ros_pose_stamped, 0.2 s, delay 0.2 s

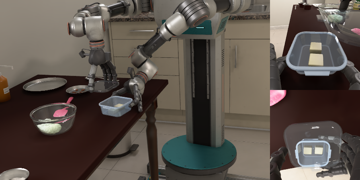R 683 -151 865, -1 1 -100, -100 0 1, 116, tips 0 -69 145, 23 64 147, 0 64 146, -23 64 146. L 663 -78 777, 93 -8 -36, -10 -99 -5, 92, tips 0 59 145, 23 -89 140, 0 -52 146, -23 -89 140. Base. Camera 1899 728 1330, -81 -48 -32, -49 87 -7
right_pose: {position: {x: 0.6832, y: -0.1506, z: 0.8648}, orientation: {x: 0.709, y: -0.705, z: -0.007, w: 0.003}}
right_gripper: {position: 0.1161}
right_thumb: {thumb_x: 0.0000, thumb_y: -0.0693, thumb_z: 0.1449}
right_index: {index_x: 0.0230, index_y: 0.0644, index_z: 0.1465}
right_middle: {middle_x: 0.0000, middle_y: 0.0645, middle_z: 0.1464}
right_ring: {ring_x: -0.0230, ring_y: 0.0644, ring_z: 0.1462}
left_pose: {position: {x: 0.6625, y: -0.0778, z: 0.7773}, orientation: {x: 0.823, y: -0.057, z: 0.566, w: 0.009}}
left_gripper: {position: 0.0925}
left_thumb: {thumb_x: 0.0000, thumb_y: 0.0585, thumb_z: 0.1451}
left_index: {index_x: 0.0230, index_y: -0.0890, index_z: 0.1400}
left_middle: {middle_x: 0.0000, middle_y: -0.0517, middle_z: 0.1464}
left_ring: {ring_x: -0.0230, ring_y: -0.0891, ring_z: 0.1400}
base: {forward: 0.0000, left: 0.0000, turn_left: 0.000}

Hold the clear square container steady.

right_pose: {position: {x: 0.6948, y: -0.0893, z: 0.8275}, orientation: {x: 0.679, y: -0.734, z: 0.000, w: 0.000}}
right_gripper: {position: 0.1014}
right_thumb: {thumb_x: 0.0000, thumb_y: -0.0629, thumb_z: 0.1469}
right_index: {index_x: 0.0230, index_y: 0.0608, index_z: 0.1474}
right_middle: {middle_x: 0.0000, middle_y: 0.0612, middle_z: 0.1472}
right_ring: {ring_x: -0.0230, ring_y: 0.0599, ring_z: 0.1471}
left_pose: {position: {x: 0.6627, y: -0.0772, z: 0.7764}, orientation: {x: 0.823, y: -0.057, z: 0.565, w: 0.009}}
left_gripper: {position: 0.0788}
left_thumb: {thumb_x: 0.0000, thumb_y: 0.0556, thumb_z: 0.1455}
left_index: {index_x: 0.0230, index_y: -0.0916, index_z: 0.1380}
left_middle: {middle_x: 0.0000, middle_y: -0.0457, middle_z: 0.1469}
left_ring: {ring_x: -0.0230, ring_y: -0.0916, ring_z: 0.1380}
base: {forward: 0.0000, left: 0.0001, turn_left: 0.000}
